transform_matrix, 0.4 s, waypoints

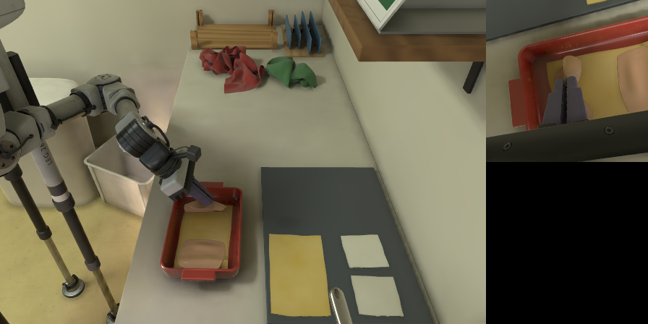R 621 254 947, 51 32 -80, 53 -85 0, 3. Base. Camera 1047 -235 1604, -42 64 -65, 84 55 0
matrix: 0.674 0.532 0.513 0.621 0.425 -0.847 0.319 0.254 0.604 0.002 -0.797 0.947; gripper: 0.003
base: 0.000 0.000 0.000

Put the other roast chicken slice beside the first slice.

matrix: 0.677 0.528 0.514 0.630 0.422 -0.849 0.317 0.239 0.604 0.002 -0.797 0.933; gripper: 0.040
